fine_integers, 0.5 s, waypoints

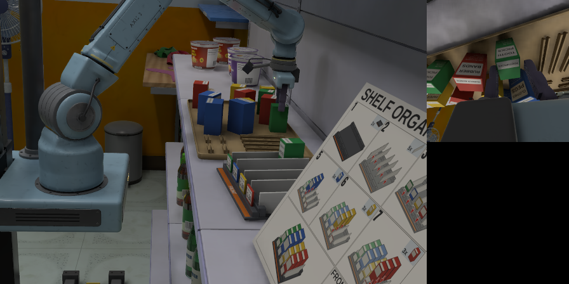R 580 171 79, 0 0 -100, -8 -100 0, 41. Base. Camera 251 -1193 413, 11 94 -31, 99 -10 6
57963,17084,7853,-31384,1225,62,4138,0,0,0

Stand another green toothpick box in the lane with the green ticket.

57962,17000,8654,-31388,1223,58,3338,1,-16,0
